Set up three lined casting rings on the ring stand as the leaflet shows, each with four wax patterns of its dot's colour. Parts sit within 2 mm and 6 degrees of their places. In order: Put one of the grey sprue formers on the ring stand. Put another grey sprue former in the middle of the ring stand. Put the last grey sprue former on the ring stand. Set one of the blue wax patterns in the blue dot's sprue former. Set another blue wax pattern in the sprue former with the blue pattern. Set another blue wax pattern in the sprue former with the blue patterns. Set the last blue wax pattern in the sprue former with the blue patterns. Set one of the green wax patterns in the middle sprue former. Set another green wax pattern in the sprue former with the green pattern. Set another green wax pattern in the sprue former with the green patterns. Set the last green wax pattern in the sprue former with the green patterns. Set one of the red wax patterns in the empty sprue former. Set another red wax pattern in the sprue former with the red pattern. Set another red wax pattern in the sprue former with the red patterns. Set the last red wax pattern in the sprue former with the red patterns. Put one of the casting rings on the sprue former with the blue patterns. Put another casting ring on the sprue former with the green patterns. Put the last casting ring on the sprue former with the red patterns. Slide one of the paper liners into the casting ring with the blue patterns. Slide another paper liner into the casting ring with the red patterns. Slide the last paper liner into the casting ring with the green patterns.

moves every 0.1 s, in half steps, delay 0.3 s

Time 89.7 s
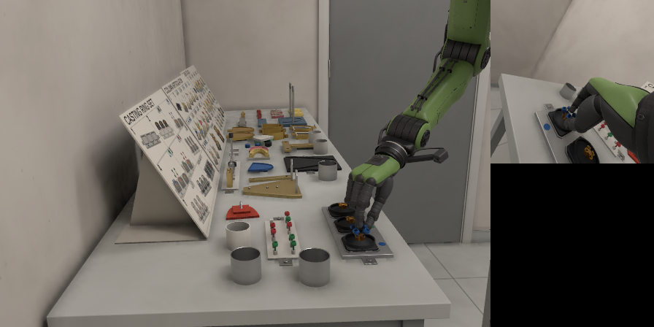C517 R549588441472592473430462440008t515530625i515563625m507545569r490541562e624517514

R505468507504494504500m499500502
R490458503515486512500m500500502
R458460494528480523500i500499500m500500502
R426472481537478530500
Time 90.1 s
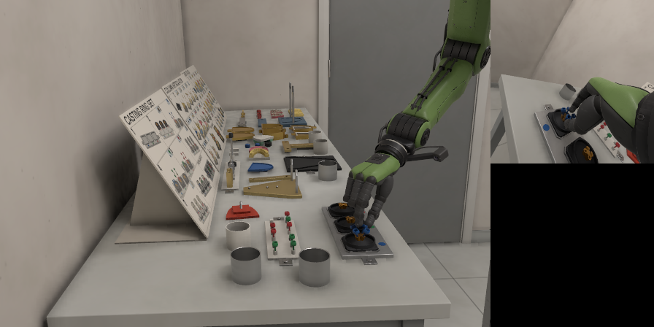C517 R549585442472592474432461438008t515531624i515563625m506544572r490540566e624515516

R410488471545480531500
R405504466548482527500
R405514464550482523500
R415528469549482517500
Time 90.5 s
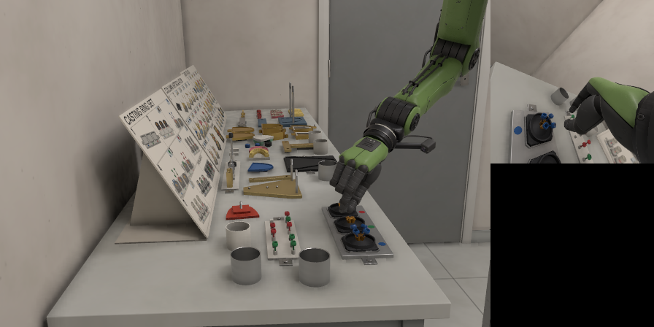C517 R535579439457590492449469420007t515531624i515563625m506544574r490540566e615519513

R434546477543484508500
R459554486532488503500
R483546492516492500500
R498530500
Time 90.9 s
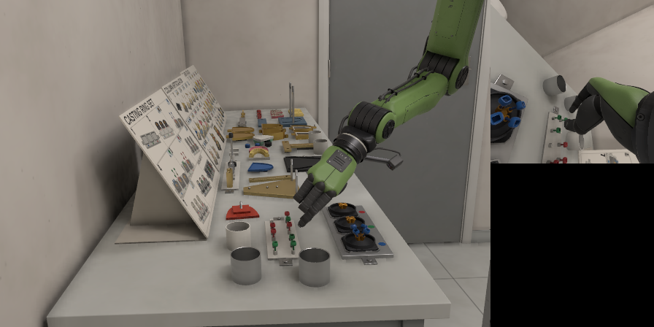C517 R517585434445582516463494407007t515531624i515562625m506544574r490540566e603526497

hold
R502502500
hold
hold
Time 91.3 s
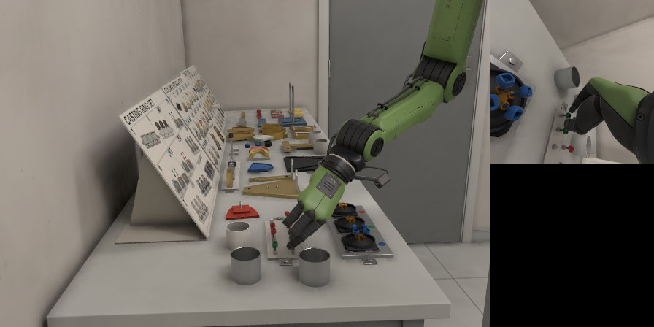C517 R515592434445581520467501406007t515531624i515562625m506544574r490540566e600527492

Rt500504500i500496500
hold
Rt500504500i501495500
Rt500504500i501495500
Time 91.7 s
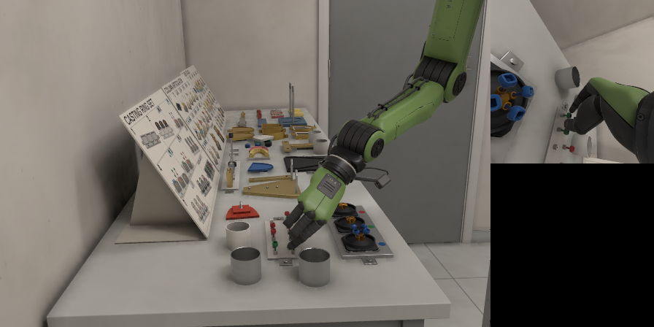C517 R515592433445581520466500406007t515531624i515562625m506544574r490540566e600527492

Rt500504500i501495500
Rt500501500i500499500
R500500500500500500500t501505498i501495498m500500498r500500499
Rt501506498i501494497m500500497r500500497
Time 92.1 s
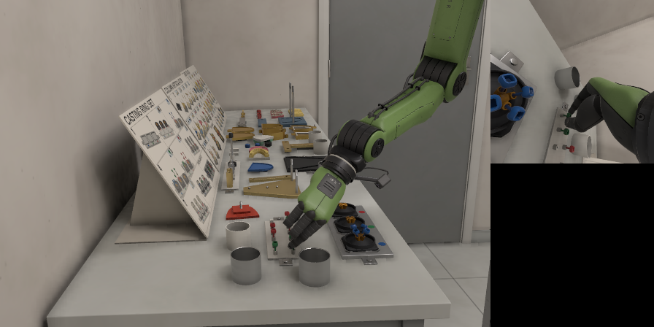C517 R515591433445581520466500406001t515535625i516558626m506544574r490540566e600527492

R502488502498500500500t501508498i501492498
R502466502496502502500t500507498m500500497r500500497
R514450517492506499500m500500497r500500497
R534446544484510496500i501492497m500500497
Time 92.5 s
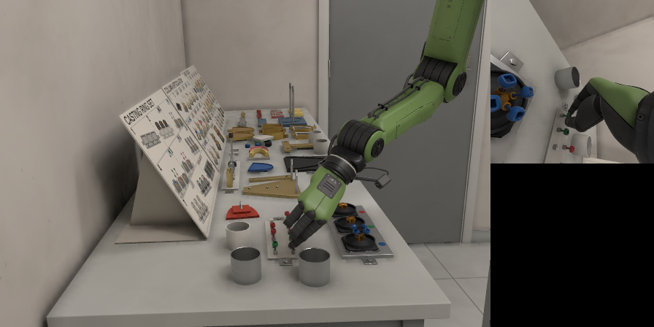C517 R515591433445581520466500406000t515536624i516557625m506544572r490540564e600527492

R552452563481512492500m500500497r500500497
R561464574481512488500
R565476579483510484500i501493498m500500497r500501498
R565486579486508481500
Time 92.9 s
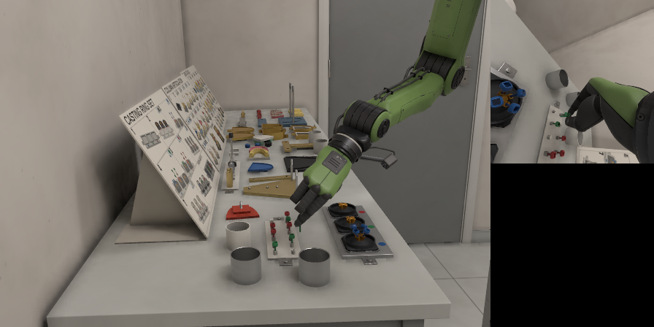C517 R520581439447583516461493408000t515536624i516556626m506544569r490540561e603525501

R561502570488510479500
R559520556488514477500
R547532535490516481500
R529536511495512489500
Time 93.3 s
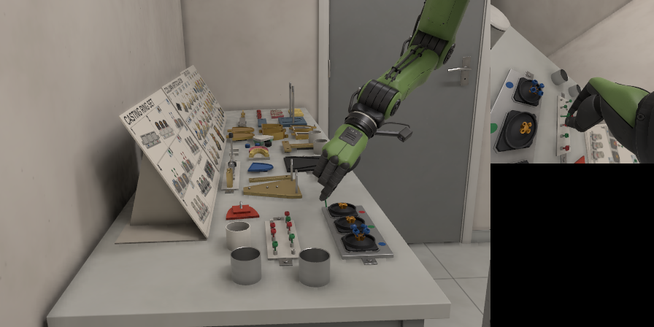C517 R536577457461592508452488413000t515536624i516557626m506544566r490541559e608509528

R514528497498506496500
R505512494
hold
hold
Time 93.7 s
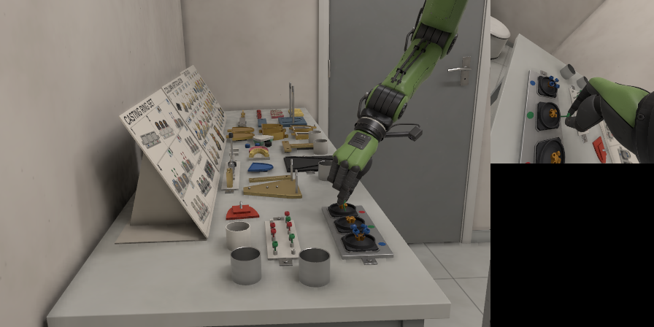C517 R543584461470595506444488418000t515536624i516557626m506544566r490541559e612508529

R500500500
hold
R500502500
R500504500496500502500
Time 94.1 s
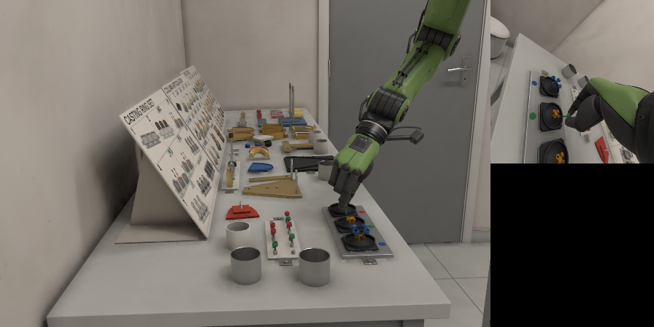C517 R543584461470595506444488418000t515536624i516557626m506544566r490541559e612508528

R502506500
R502506500
R502506498
R502506496
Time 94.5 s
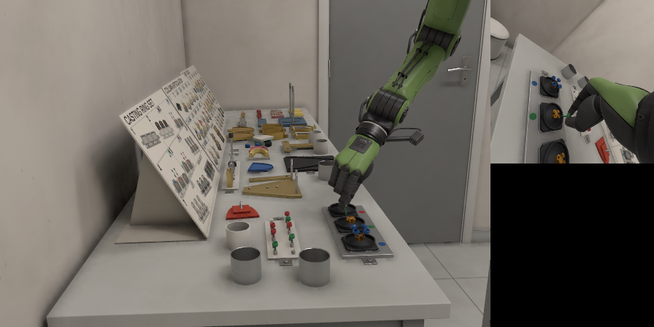C517 R543585461470595505444486418000t515536624i516557626m506544566r490541559e613508528

hold
hold
Rt503506499r500501499
hold
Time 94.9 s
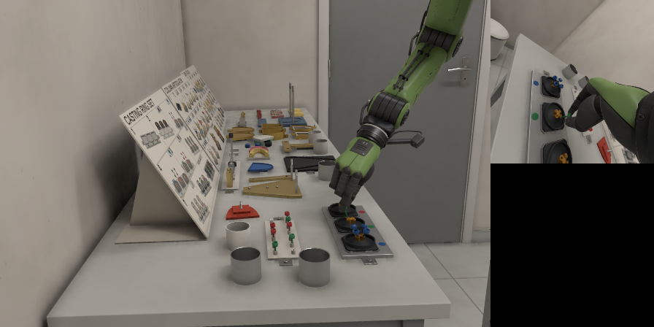C517 R544586460470595505444486418000t514536624i516557626m506544566r490541559e614509527

R500502500
R500500500
R498496502
R498492504
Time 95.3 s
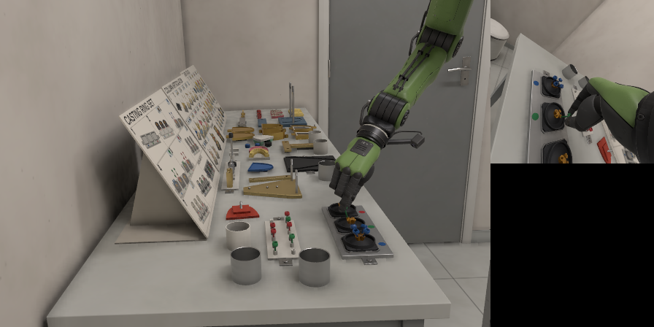C517 R544586460470595505444486418000t515536624i516557626m506544566r490542558e614509527

R498490502500498500500
R498492502
hold
hold
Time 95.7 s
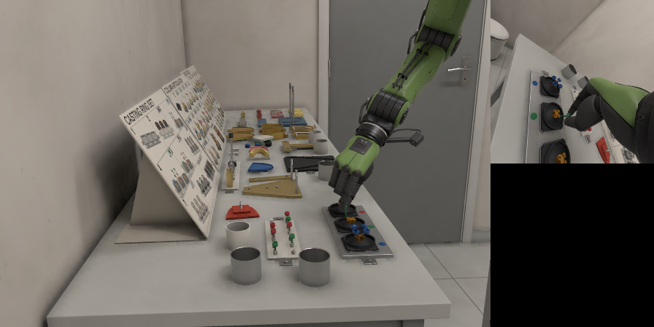C517 R543585461470595505445486418000t516536625i516556626m506544566r490542558e613508529

hold
R502504498502500500500
R502506496506502499500
R502506496
R500506496
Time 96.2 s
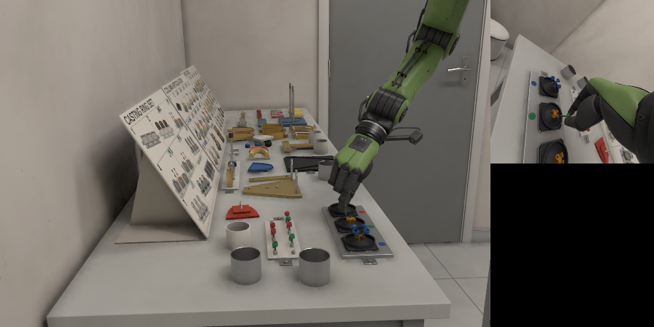C517 R543585461469595505445487418000t516536625i516556626m506544566r490542558e612508529

R500506498
R500506498t500507498
hold
hold
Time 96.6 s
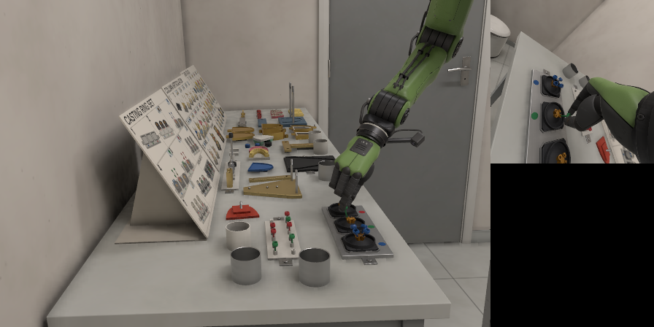C517 R543586460470595507444489418000t516536625i516556626m506544566r490542558e613510527

hold
R502502500
R502504500
R502504498
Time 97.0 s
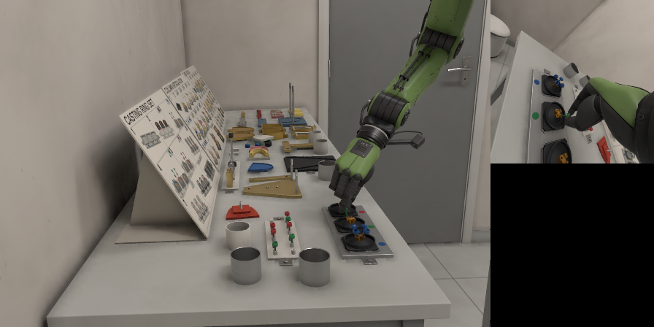C517 R544587460470595507444489418000t515536625i516556626m506544566r490542558e614510526

R500504498
hold
hold
hold
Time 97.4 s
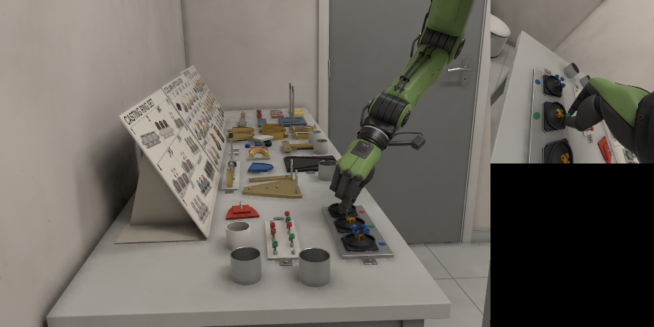C517 R544587460470595507444489418000t515536625i516556626m506544566r490542558e614510526

Rt500503499i501496499
Rt501500500i500499500
Rt500498500i500501500
Rt500497500i499503500
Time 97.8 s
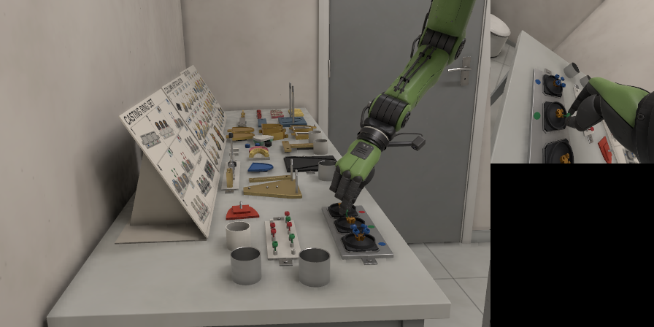C517 R544588460470595507444489418000t515536625i516557626m506544566r490542558e614510526

Rt500496500i500504500
Rt500496500i499506500m500500502r500499502
Rt500498500m500499505r500499505
Ri500502500r500499506
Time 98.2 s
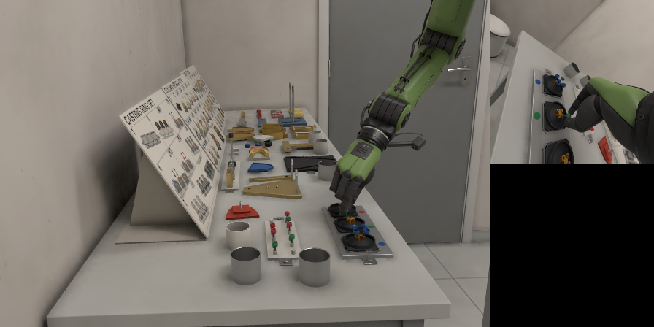C517 R544588460470595507444489418004t515532625i516559626m506544566r490542558e614510526

Rm500500505r500499505
Rm500499503r500499504
R496488502500502498500t500501500m500500502
R487466505498504496500m500500502
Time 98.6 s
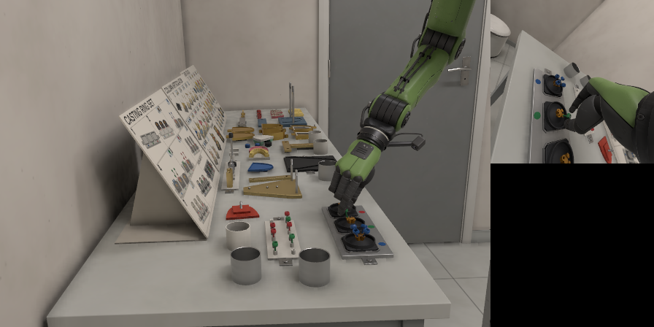C517 R544588460470595507444489418008t515530625i516563626m506543571r490541563e614510526

R468454495493516493500
R440460476485534488500
R424474456479550484500
R421490444476556482500
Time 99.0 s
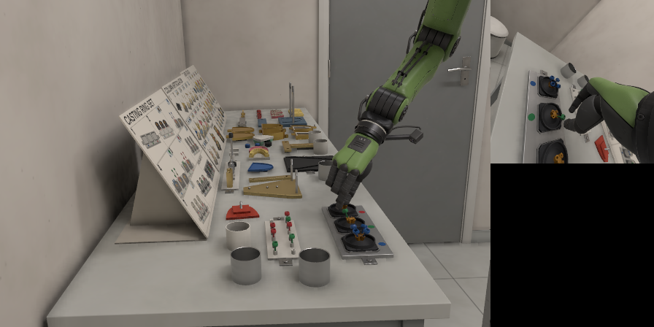C517 R541582460473596507439489421007t515531625i516563626m506543574r490540566e610508529

R422502440476558480500
R423510444476556480500
R432524453478554478500
R447542467482550476500
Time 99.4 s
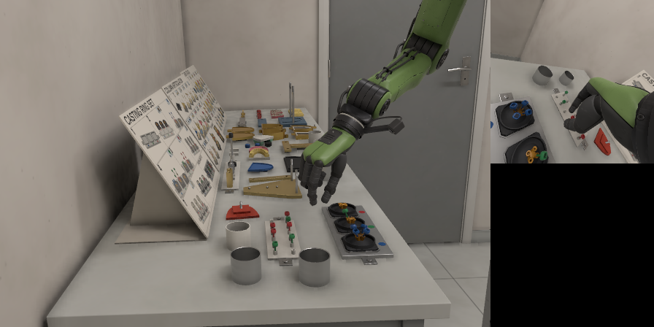C517 R525579449488599498412488453007t515531625i516563626m506543574r490540566e601518516

R466550481488534481500
R485546492
R496532502
hold
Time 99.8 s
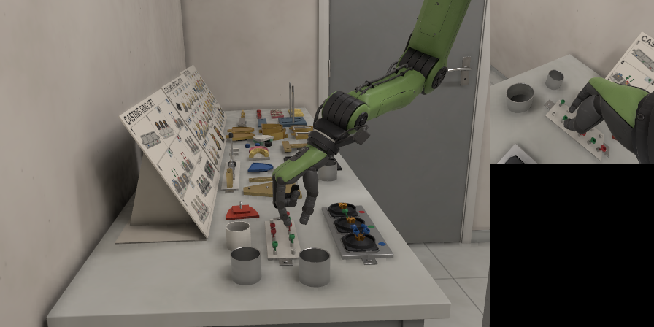C517 R515587441501599487401499487007t515531625i516563626m506543574r490540566e593524500

R500502502
hold
hold
Rt500506500i500493500
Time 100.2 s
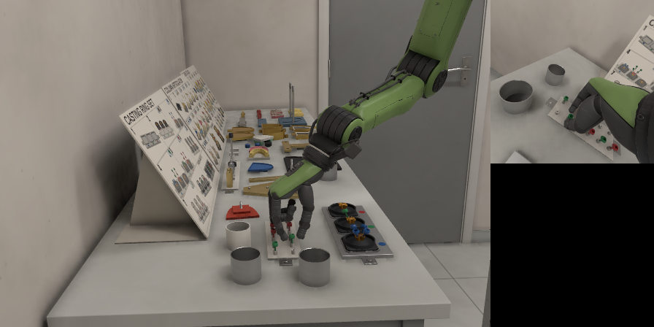C517 R514591441502599486401500487007t515531625i516563626m506543574r490540566e592525498

hold
Rt500506500i501492500
Ri501493499
Rt500505498i501493497
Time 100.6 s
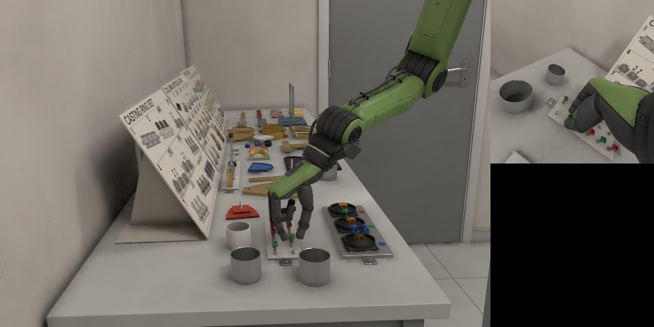C517 R514592441502599486401500487001t515535625i516558626m506543574r490540566e592525498

Rt500508497i501491497m500500497r500500497
R502486500t501509497i501493497
R504462500502502500500m500500497r500500497
R521446508506500497500t501507498m500500497r500500497
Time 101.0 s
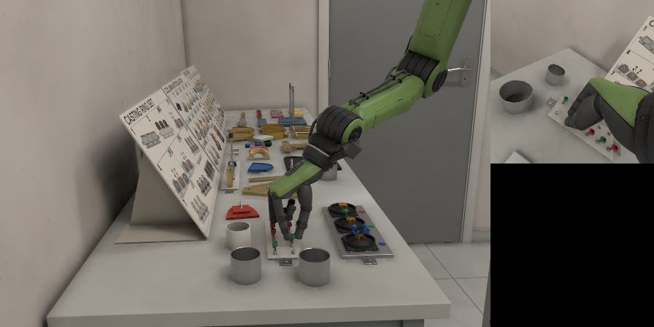C517 R514592441502599486401500487000t515535625i516556626m506543573r490540565e592525498

R548440519513496493500m500500497
R573450529519494488500m500500497r500500497
R589466535520494484500
R591492537520496480500m500500497r500501498
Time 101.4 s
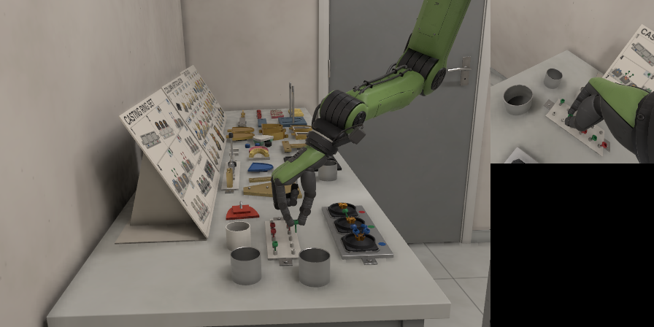C517 R519581443504600491401502487000t515536625i516556626m506543569r490540561e594523503

R583518536520498478500
R562534528516498479500
R534538517509496489500
R517532510503496494500
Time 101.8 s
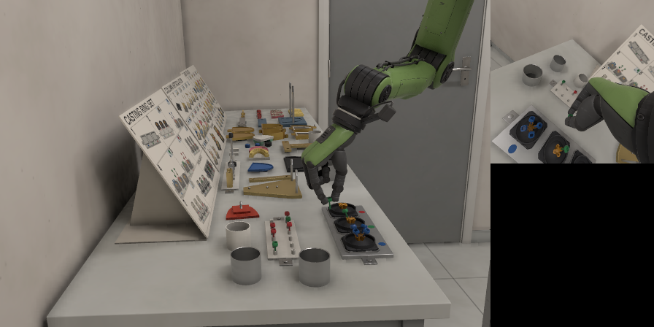C517 R538579452517598506403518485000t515536625i516556626m506544566r490541559e603522509

R506516503
hold
hold
hold
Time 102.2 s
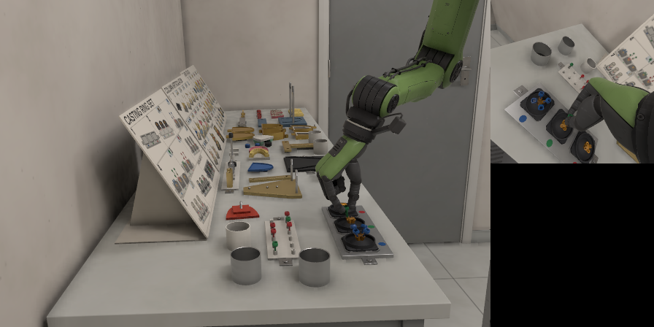C517 R543585455522597510404524484000t515536625i516556626m506544566r490541559e606522508

R500502500
R500506500
R502508500
R502506502
R502506502
R502506502
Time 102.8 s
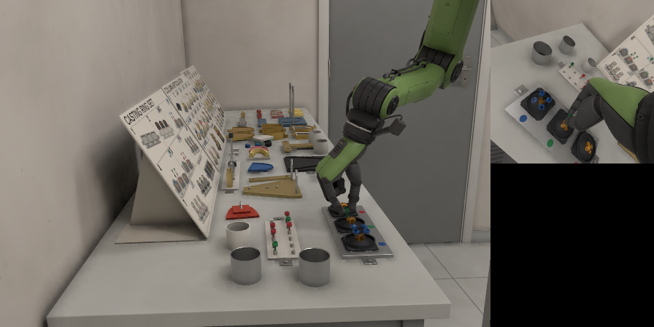C517 R543585455522597510404524484000t515536625i516556626m506544566r490541559e606522508

hold
Rt502507498m500501500r500501499
hold
hold
